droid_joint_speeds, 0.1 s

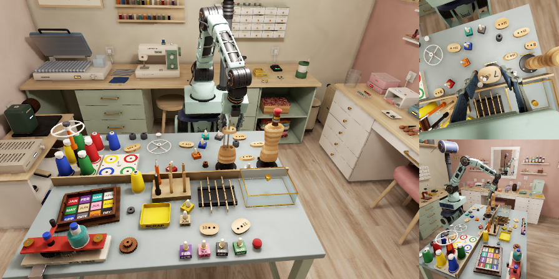R joints -3 29 9 90 0 82 11, 451 85 1096, -35 0 -94, -1 100 0, 64. Torso joints 419. Base. Camera 1388 -108 1683, -82 9 -57, 10 100 3

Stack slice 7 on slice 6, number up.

[-0.02, 0.26, -0.03, 0.22, -0.03, -0.49, 0.00, 0.57, 0.000, 0.000, 0.000, 0.00]
